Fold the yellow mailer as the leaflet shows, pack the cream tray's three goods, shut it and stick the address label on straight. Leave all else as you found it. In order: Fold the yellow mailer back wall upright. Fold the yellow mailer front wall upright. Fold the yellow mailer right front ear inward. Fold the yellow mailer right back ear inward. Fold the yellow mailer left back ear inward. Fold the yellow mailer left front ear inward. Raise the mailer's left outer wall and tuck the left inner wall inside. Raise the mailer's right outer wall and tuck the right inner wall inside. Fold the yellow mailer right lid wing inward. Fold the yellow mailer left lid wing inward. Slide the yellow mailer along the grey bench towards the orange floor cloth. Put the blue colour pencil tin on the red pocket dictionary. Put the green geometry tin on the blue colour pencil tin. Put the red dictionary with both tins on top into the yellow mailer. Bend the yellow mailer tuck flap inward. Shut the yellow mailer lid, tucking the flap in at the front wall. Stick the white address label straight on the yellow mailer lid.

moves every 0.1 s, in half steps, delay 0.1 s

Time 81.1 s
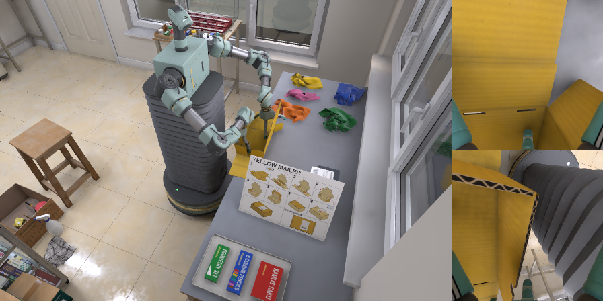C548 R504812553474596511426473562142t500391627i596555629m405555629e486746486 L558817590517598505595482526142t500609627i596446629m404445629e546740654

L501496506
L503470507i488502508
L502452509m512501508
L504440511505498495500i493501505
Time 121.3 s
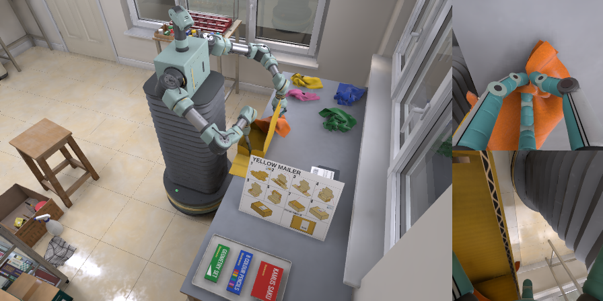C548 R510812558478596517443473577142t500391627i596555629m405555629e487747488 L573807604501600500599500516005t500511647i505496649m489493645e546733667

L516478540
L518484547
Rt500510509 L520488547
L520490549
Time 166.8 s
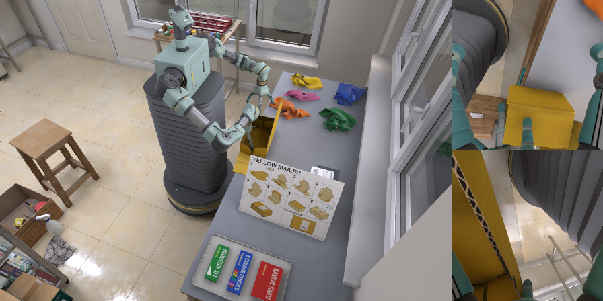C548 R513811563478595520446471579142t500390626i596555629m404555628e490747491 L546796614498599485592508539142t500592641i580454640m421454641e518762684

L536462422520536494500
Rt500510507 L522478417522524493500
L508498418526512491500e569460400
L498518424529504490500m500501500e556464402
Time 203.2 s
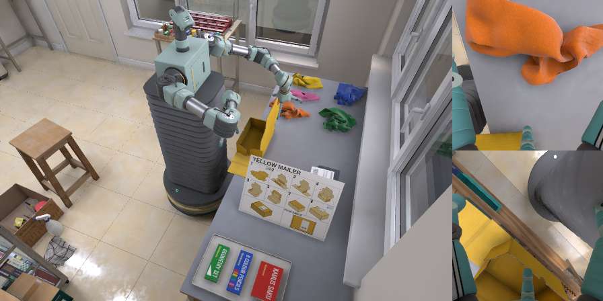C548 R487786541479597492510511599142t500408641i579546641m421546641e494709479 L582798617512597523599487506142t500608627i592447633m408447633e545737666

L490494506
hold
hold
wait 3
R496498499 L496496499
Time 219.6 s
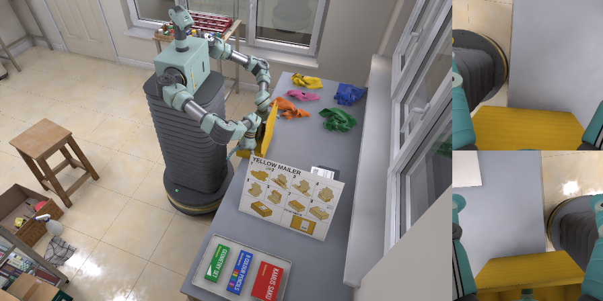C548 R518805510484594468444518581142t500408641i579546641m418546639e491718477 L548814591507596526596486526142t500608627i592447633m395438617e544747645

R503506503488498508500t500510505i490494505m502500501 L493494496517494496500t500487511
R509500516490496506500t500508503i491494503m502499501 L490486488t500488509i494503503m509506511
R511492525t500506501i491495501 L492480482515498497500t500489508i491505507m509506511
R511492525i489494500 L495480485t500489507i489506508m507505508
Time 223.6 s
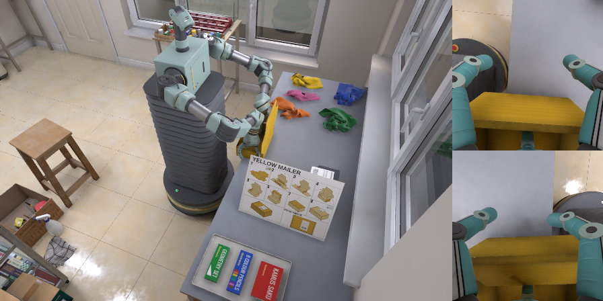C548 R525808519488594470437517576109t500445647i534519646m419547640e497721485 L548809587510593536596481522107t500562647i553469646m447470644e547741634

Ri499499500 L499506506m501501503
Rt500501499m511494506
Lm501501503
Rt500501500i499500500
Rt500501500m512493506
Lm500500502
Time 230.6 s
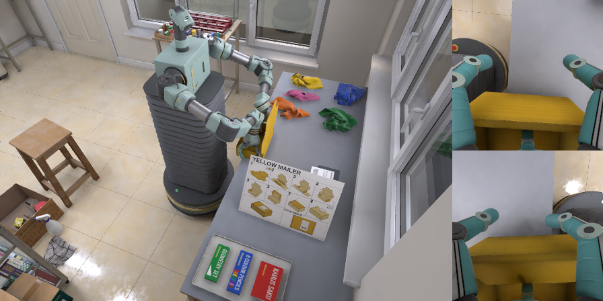C548 R525808519488595470437517576104t500447647i532518646m421545641e497721485 L548808587510593535596481522107t500562647i553469646m447469646e547740635

hold
hold
hold
hold
Lm491497499
hold
hold
hold
hold
hold
hold
hold
hold
hold
hold
Lm492498500
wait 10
R494496499
R495484503 Lm492498501
R496460509500502500500
R495434513509504496500
R491416514521508490500
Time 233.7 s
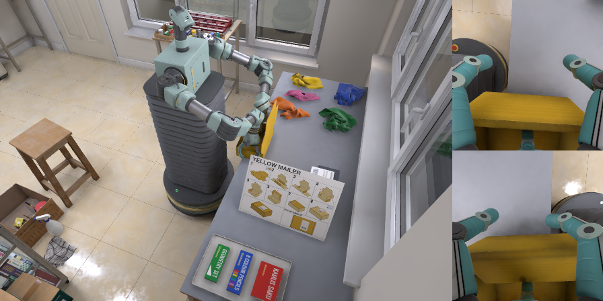C548 R525807520487594468438517576102t500447647i532518646m423543643e498720486 L548808586510593535596482522107t500562647i553469646m447469647e547740635

R487410512527508488500t500503500i498499499m508497503e456458439
R488418510527508488500t500506499i505504500m508496503e452468440 Lm491497499
R489432506525508489500t500507499i504503500m508495503e456474449
R491456502i503502500m508495503 Lm490497499
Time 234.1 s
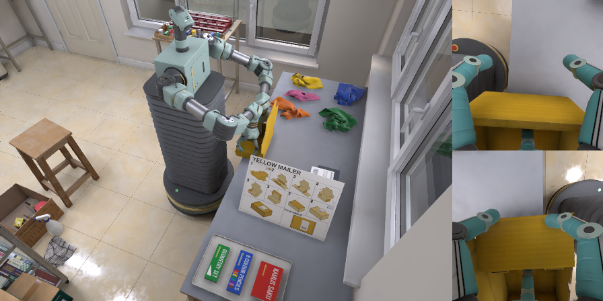C548 R523794522492598480441511580093t500450646i532518645m433539647e493713478 L548808586510593535596481522107t500562647i553469646m448470647e547740635

R496476501t500493501i513507501m517490499
Ri512507501m515491498
Rm511494497
Lm490496499
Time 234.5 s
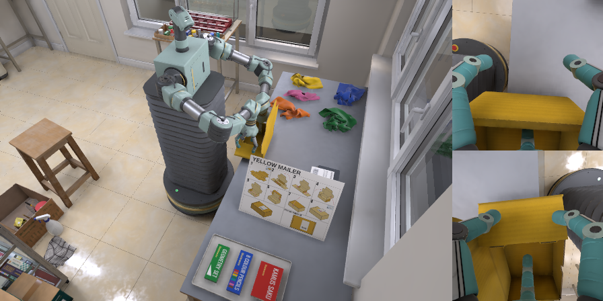C548 R522789522494599488444507582090t500448647i543524647m449529648e489710474 L548808586510593535596481522107t500562647i553469646m447470647e547740635

hold
R498496500502502500500t500504500i496498500m503498500
R498484500511512498500t500505500m504498500
R498474498521522496500m504498500
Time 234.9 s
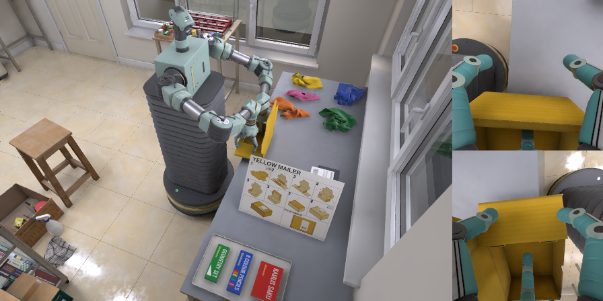C548 R522789522494599488444507583089t500448647i545526647m454527647e489710474 L548808587510593535596481522107t500562647i553469646m447469647e547740635

R498470498528530494500t500504500i497498500m504498500 L497510503m490496499
R500474498532532495500t500507499i490495499m509495499
R500484498528528496500t500502500i498499500m502499500 L501510515
R500490498521522496500 L506510528m489496499
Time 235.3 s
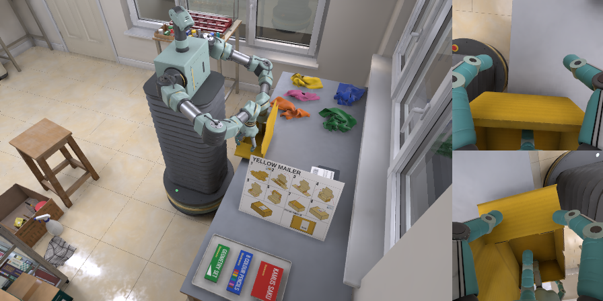C548 R522785522496600503457496590074t500454647i539522646m461523646e483710468 L548808586510593535596481522107t500562647i553469646m447470646e547740634

R500494500515516497500 L512508539
R500496500513514497500 L514510546
R500498502513512499500t500499500 L514510548m496500501e496510530
R500498502513512499500 L516512549m501504502
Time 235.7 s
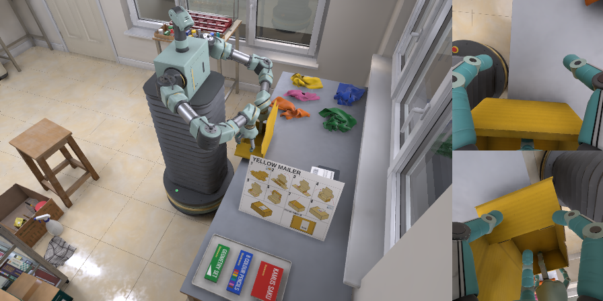C548 R522784522498599512466488593078t500453647i540524647m459524647e478711464 L549808590510593535596482522116t500562647i553469646m436462644e547740638

R500498502511512498500 L516512551m507508504
R502498500511512498500 L518512549m514512505
R502498502511512498500 L512512539m518514506
R500498502511512498500 L505512526m520514505
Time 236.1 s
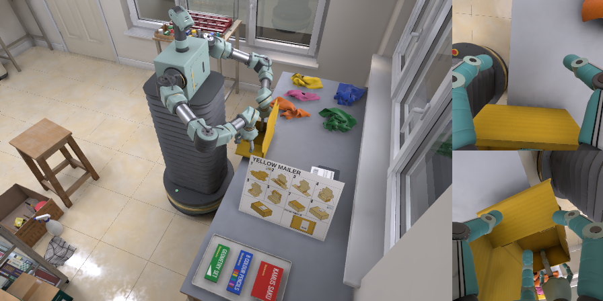C548 R523784522500598519471482594078t500453647i540524647m459524647e475713462 L552808596510594534596482522118t500562647i553469646m432462643e547741645

R500500502513514497500 Lm520513504
R500500500515516497500 Lm517510502
R500500500521522496500 Lm512507501
R500502500526526495500 Lm506503501
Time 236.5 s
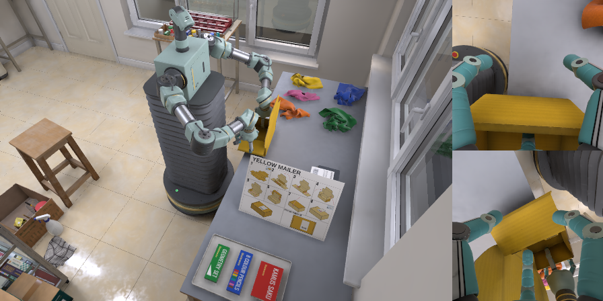C548 R523784522503597526478476594078t500453647i540524647m459524647e471715461 L552809598510593536596481522102t500562647i553469646m452475647e547741646

R498504500532532495500 Lm501500501
R498504500534534493500 L499502504m498497501
R498508500536536494500 Lm497496501
R498508500536538494500 Lm495495500
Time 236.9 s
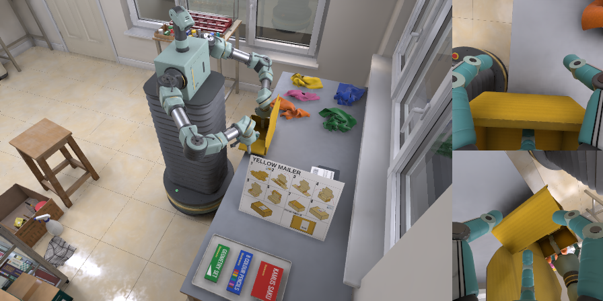C548 R523785522510591540493460592078t500453647i540524647m459524647e463719457 L552809598510592537596481522100t500562647i553469646m455476647e547741646

R500512500536538494500 Lm493494500
R498516500536538494500 Lm491493500
R498522500534536493500 Lm490492500
R496526499530532494500 Lm488491500
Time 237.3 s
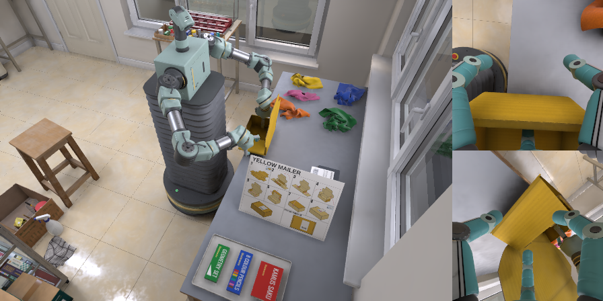C548 R524787523522581554509443582078t500453647i540524647m459524647e453725454 L553809598510592537596480522101t500562647i553469646m455475647e547741645

R498520500522524495500 Lm487490499
Lm486489499
Lm484488498
Lm483487498
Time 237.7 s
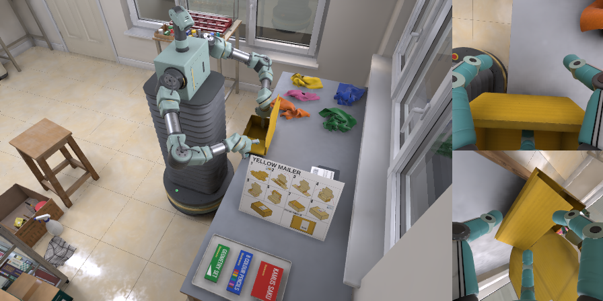C548 R524790522531574559517434573078t500453647i540524647m459524647e446730453 L553809598511592537596480522101t500562647i553469646m454474647e547741646

Lm482487497
Lm482487497
Lm482488497
Lm482489497
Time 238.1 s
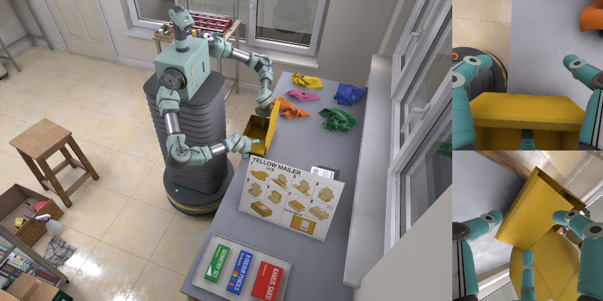C548 R524790522532574559518434573078t500453647i540524647m459524647e446730453 L553808598511592537596480522105t500562647i553469646m450470646e547740646

R499498504
Lm483490498
hold
hold
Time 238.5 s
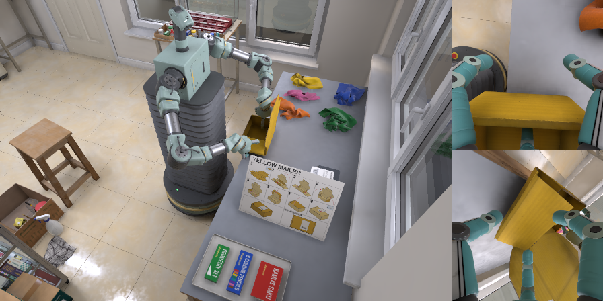C548 R524790523532574559518434573078t500453647i540524647m459524647e446730453 L553808598511593536596481522108t500562647i553469646m446468646e547740646

hold
Lm486493498
Lm487493498
Lm488494498
hold
Lm489495499
hold
Lm491496499
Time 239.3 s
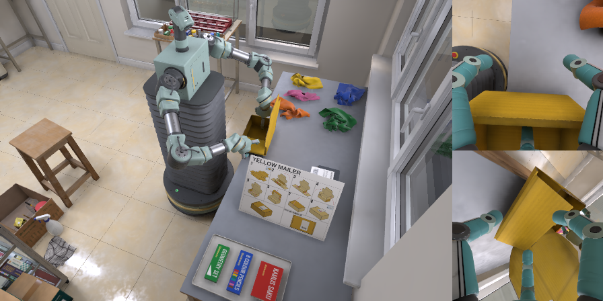C548 R524790523532574560518434573078t500453647i540524647m459524647e446730453 L553808598510593535596481522110t500562647i553469646m444467646e547740646

hold
Lm492497500
Lm493497500
Lm493498500
R501502506 Lm494498500
R508510518498498502500 Lm494499500
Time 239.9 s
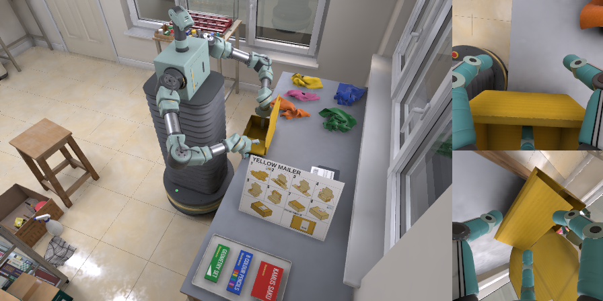C548 R524790523532574560518434573078t500453647i540524647m459524647e446730453 L552808598510593535596481522110t500562647i553469646m444467647e547740646

R516520530 Lm495499500
R522526540
R525528542496498501500 Lm496499500
R527524545491500504500 Lm497500500
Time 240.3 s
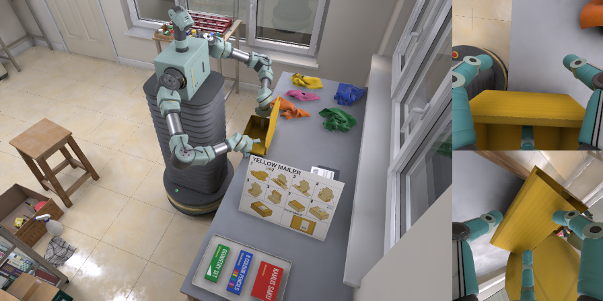C548 R526793527531575559517434574078t500453647i540524647m459524647e449732455 L552808597510593535596481522109t500562647i553469646m444467647e547741646

R527516547484500509500
R527506553476502517500 Lm498500500
R526498557469504522500 Lm498501500
R528494559468504526500i501500500 Lm498501501
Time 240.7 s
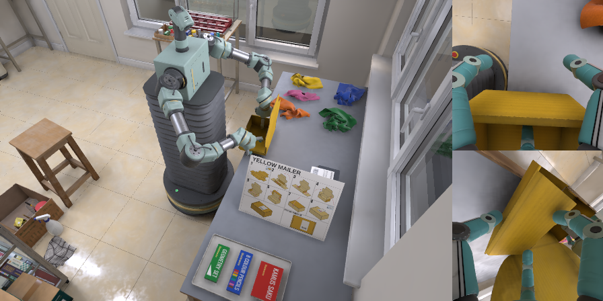C548 R530796533526581553521442579079t500453647i541524647m459524647e459734459 L552808597510593535596481522109t500562647i553469646m444468646e547741646

R526498559468504526500 Lm499501501
R523504554468502526500
R519506545471502522500 Lm500502501
R512504531478500516500
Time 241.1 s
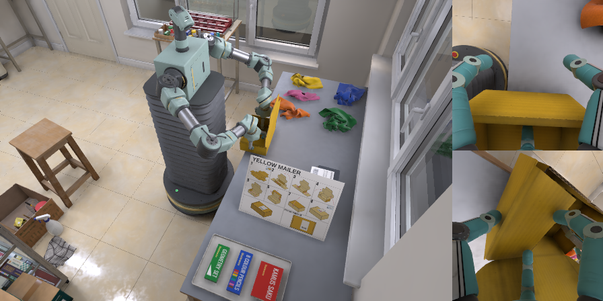C548 R533797542515591537529460587080t500452647i541524647m459524647e476729467 L552808597510593535596481522109t500562647i553469646m444468646e547741646

Rt500502500 Lm501502502
Rt500502499
Lm502503502
Rt500504499i499500500
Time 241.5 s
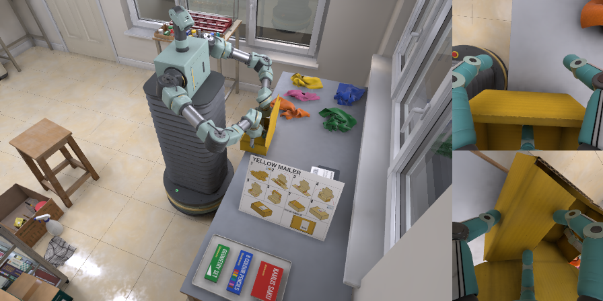C548 R534798544511595530531468590080t500450647i541524647m459524647e485726473 L552808597510593535596482522109t500562647i553469646m445468646e547741646

hold
R501498504t500501500i495497500m505497500 Lm502503501
R501500504498500502500i490494500m510494500
R501506504491500502500t500499501i490494500m510494500
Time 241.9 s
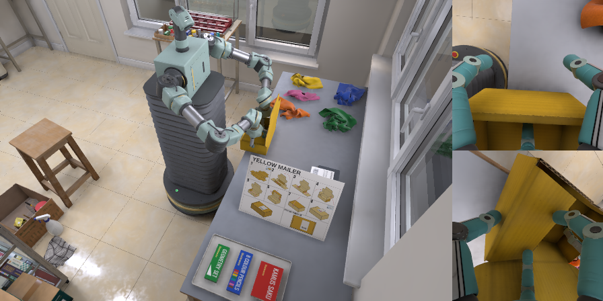C548 R534798544510595531531468590077t500451646i539523647m461523647e485726473 L552808597510593535596481522107t500562647i553469646m446470647e547741646

R499514504483500504500i490494500m510494500 Lm501501501
R499522504474500509500i489494500m511494500
R501526504471500510500i489494500m511494500
R501530504469500512500i489493500m511494500 Lm501500501
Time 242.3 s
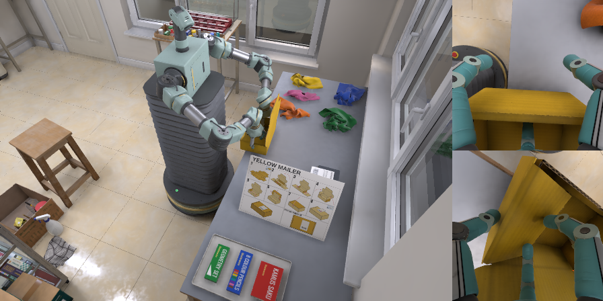C548 R534800544508597522531477592059t500450647i527516647m473516647e488725476 L552808597510593535596481522107t500562647i553469646m447470646e547741646

R500530502467500511500i489493500m511493500
R498530498469500512500i489493500m511493500
R495526493474500509500t500509499i491494496m509494496
R496522491478502507500t500521496i481488487m519488487
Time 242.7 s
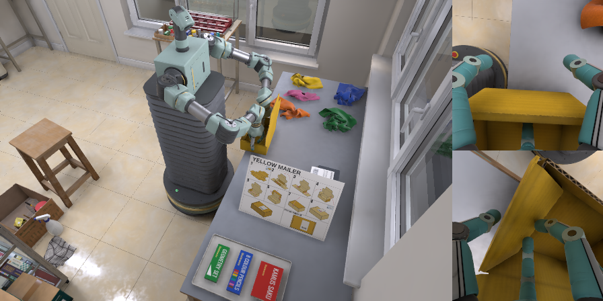C548 R534805544502600506532494595041t500451647i515509648m485509648e496723484 L552808598510593535596481522107t500562647i553469646m447470646e547741646

R494518489480500506500t500531492i472483478m528483478 Lm501500502
R494516489483500504500t500527492i475485481m525485481
R496514491487500505500t500521493i479490486m521489486
R494516489487500505500t500520493i478490486m522490486 Lm500499501
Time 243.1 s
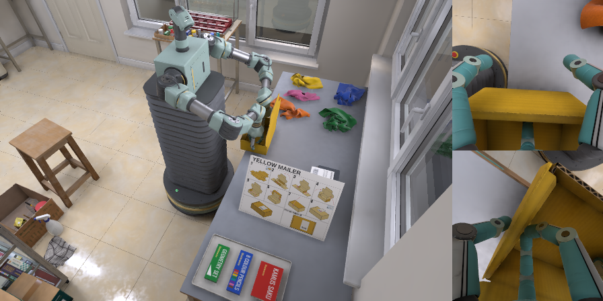C548 R534807542499600496532505595013t500468645i505501640m495501640e499723489 L552808597510593535596481522107t500562647i553469646m447470647e547741646

R493518486489500506500t500520492i478489485m522489484 Lm500499501
R491520484491500504500t500520492i477488484m523487483
R490520479t500520492i477486482m524486481 Lm501499500
R491520477
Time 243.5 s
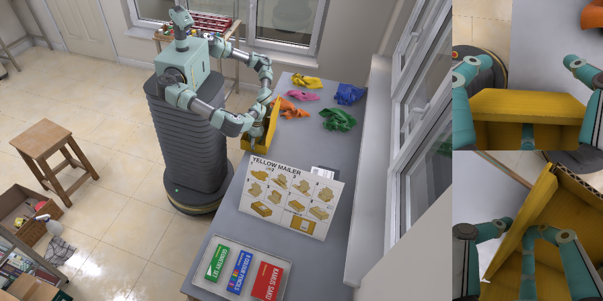C548 R533808541497600491532510594013t500470644i505504642m495505643e501722492 L552808598510593535596481522108t500562647i553469646m446469647e547741646

R489520475500500500500t500519493i476484481m524484480
R488520471t500519493
R488520473m525483479
R489516477i475484479
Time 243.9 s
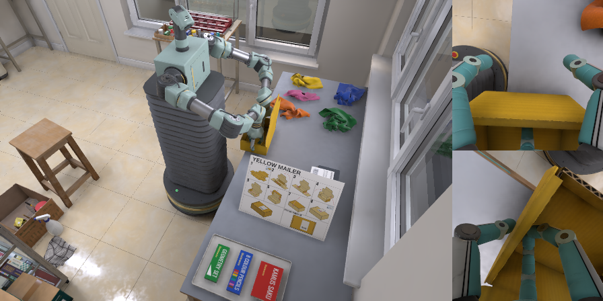C548 R533809539498600491532510594008t500476643i505504643m495504643e500722490 L552808598510593535596481522106t500562647i553469646m448469646e547741646

Rt500514494i474485479m526485479
Rt500511496m527487480 Lm497499501
R493508492i473486479m527486479
Rt500512495 Lm497499501
